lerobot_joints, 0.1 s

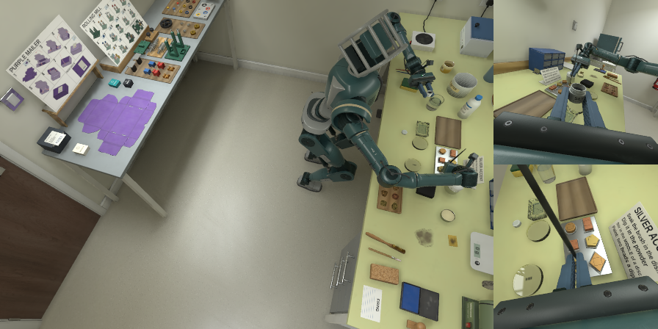R joints 78 50 -71 68 -58 83 105, 555 -240 884, 0 71 -70, 100 0 1, 5. L joints 86 75 -99 135 -137 -6 -143, 401 85 975, 43 -90 -6, -90 -43 0, 24. Torso joints 267. Base. Camera -57 -1132 2184, -22 42 -88, 94 32 -8
{"right_j1.pos": 78.0, "right_j2.pos": 49.6, "right_j3.pos": -71.1, "right_j4.pos": 67.8, "right_j5.pos": -57.5, "right_j6.pos": 82.5, "right_j7.pos": 105.3, "right_grip.pos": 4, "left_j1.pos": 86.1, "left_j2.pos": 74.6, "left_j3.pos": -98.6, "left_j4.pos": 134.9, "left_j5.pos": -137.0, "left_j6.pos": -5.9, "left_j7.pos": -142.9, "left_grip.pos": 22, "t1.pos": 267.4, "forward.pos": 0.0, "left.pos": 0.0, "turn_left.pos": 0.0}

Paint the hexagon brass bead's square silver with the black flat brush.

{"right_j1.pos": 77.1, "right_j2.pos": 52.0, "right_j3.pos": -70.9, "right_j4.pos": 71.9, "right_j5.pos": -57.4, "right_j6.pos": 81.1, "right_j7.pos": 106.7, "right_grip.pos": 0, "left_j1.pos": 86.1, "left_j2.pos": 74.6, "left_j3.pos": -98.7, "left_j4.pos": 134.8, "left_j5.pos": -137.0, "left_j6.pos": -5.9, "left_j7.pos": -142.9, "left_grip.pos": 0, "t1.pos": 267.3, "forward.pos": 0.1, "left.pos": 0.2, "turn_left.pos": 0.0}
